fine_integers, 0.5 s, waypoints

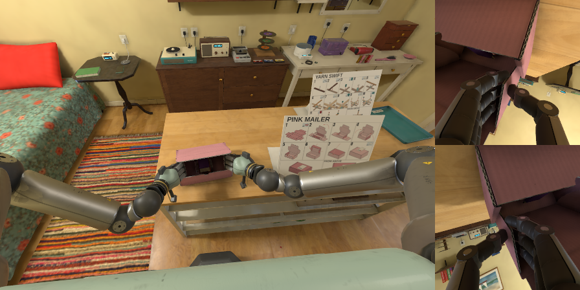R 545 -92 933, 77 43 -46, -36 90 25, 0, tips 0 -7 143, 23 6 146, 0 7 147, -23 8 146. L 516 131 934, 85 -24 -46, 14 96 -25, 0, tips 0 7 142, 23 -6 147, 0 -7 146, -23 -7 146. Base. Head -5 50. Camera 127 -6 1527, 63 -5 -77, -8 -100 0
54464,-9221,93265,-2360,20729,4920,0,0,-720,14286,2303,563,14638,0,673,14670,-2303,841,14600,51561,13132,93417,-77,20722,-3452,0,0,726,14248,2303,-575,14664,0,-679,14594,-2303,-739,14628,0,0,0,-810,8808

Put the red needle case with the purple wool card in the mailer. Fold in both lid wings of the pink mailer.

54524,-9221,93125,-2351,20815,4958,0,0,-952,14309,2303,774,14666,0,778,14672,-2303,1036,14614,51656,13260,93110,-81,20813,-3447,8,0,-1477,13046,2303,1071,13702,0,933,13786,-2303,1205,13676,-6,-6,3,-808,8808
